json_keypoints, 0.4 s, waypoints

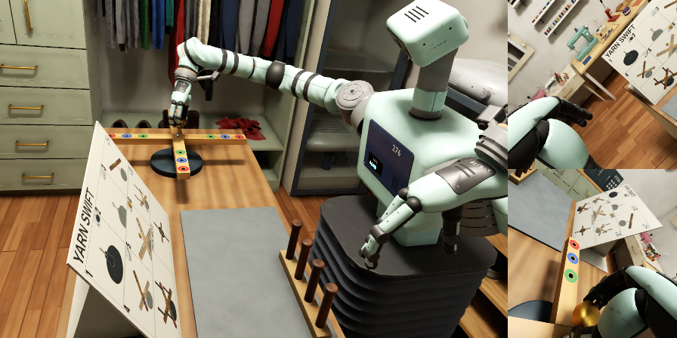R 549 -367 154, 0 1 -100, 49 87 1, 27, tips 13 19 104, 18 58 105, 3 59 105. L 381 430 371, 0 0 -100, -100 0 0, 81, tips 13 10 103, 18 -89 104, 3 -90 105. Base. Camera 647 684 626, -27 -83 -50, -96 24 13
{"right": {"points": [548.3, -369.0, 274.5, 537.0, -388.1, 154.2, 560.1, -346.8, 154.8], "thumb": [12.7, 18.6, 104.1], "index": [17.8, 58.3, 105.0], "middle": [3.1, 58.8, 105.3]}, "left": {"points": [381.2, 430.5, 491.4, 330.6, 430.3, 371.5, 431.2, 430.4, 371.3], "thumb": [12.7, 10.3, 103.3], "index": [17.8, -89.0, 104.3], "middle": [3.5, -89.5, 105.2]}, "base": [0.0, 0.0, 0.000]}

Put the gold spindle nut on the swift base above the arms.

{"right": {"points": [550.8, -382.8, 274.5, 543.6, -397.2, 154.4, 558.5, -367.7, 154.5], "thumb": [13.6, 27.2, 102.4], "index": [17.4, 51.5, 103.5], "middle": [3.4, 56.9, 104.0]}, "left": {"points": [381.5, 431.8, 490.5, 331.1, 431.6, 370.5, 431.7, 431.7, 370.4]}, "base": [-0.2, -0.2, 0.000]}
